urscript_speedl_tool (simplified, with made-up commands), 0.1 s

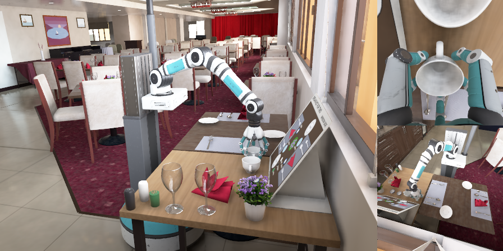R 311 616 1442, 0 100 0, -42 0 91, 86, tips 0 -51 147, 48 -16 146, 30 41 147, -30 42 147, -48 -16 147. Base. Camera 659, -1 30 95, 100 4 0

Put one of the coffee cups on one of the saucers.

speedl(in_tool([0.000, 0.000, 0.000, 0.00, 0.00, 0.00]), a=5)
rq_move(130)
set_thumb([0.000, 0.015, 0.000])
set_index([-0.014, 0.003, 0.000])
set_middle([-0.008, -0.011, 0.000])
set_ring([0.008, -0.011, 0.000])
set_little([0.014, 0.003, 0.000])
set_base([0.000, 0.000, 0.00])
